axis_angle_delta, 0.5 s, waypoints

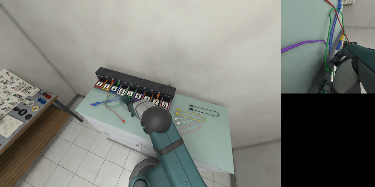R 128 713 20, 55 48 -68, -64 77 2, 1, tips 18 36 105, 19 60 108, 7 45 63. Base. Head 60 55. Camera -25 236 784, 29 50 -82, 87 -50 0

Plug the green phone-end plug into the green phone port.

position: 0.1 0.0 -0.1; rotation: -0.92 0.39 -0.02 0.1; gripper: 1.2; thumb: -0.1 -0.8 0.1; index: 0.0 0.7 0.0; middle: 0.0 -0.2 0.8
base: 0.0 0.0 0.0
